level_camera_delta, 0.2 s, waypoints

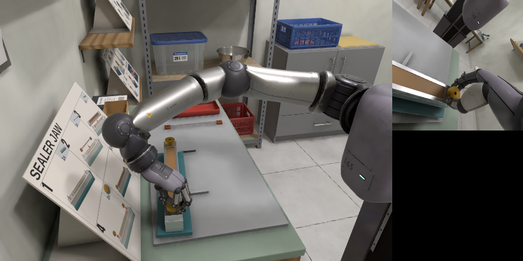R -56 455 458, 0 100 -1, 95 0 -32, 21, tips 14 23 104, 20 55 105, 5 57 105, -9 34 51. Base. Camera 544, -1 51 86, 100 1 0

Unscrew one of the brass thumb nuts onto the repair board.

R500500500501422500486t500518494i499490497m500489496r500500498 B500500500
